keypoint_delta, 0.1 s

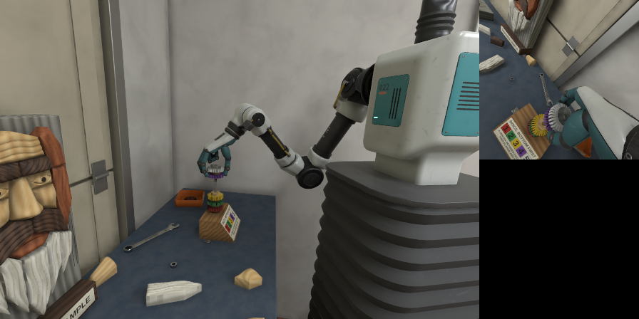R -74 225 763, 0 100 0, -98 0 -22, 48, tips 15 15 124, 24 78 125, 6 79 125, -10 42 56, -22 42 51. Base. Camera 1275, 1 23 97, 100 -4 0

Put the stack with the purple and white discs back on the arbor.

R500504500485500497514500503t501511499i499494499m500495499r500500500l501500500 B500500500
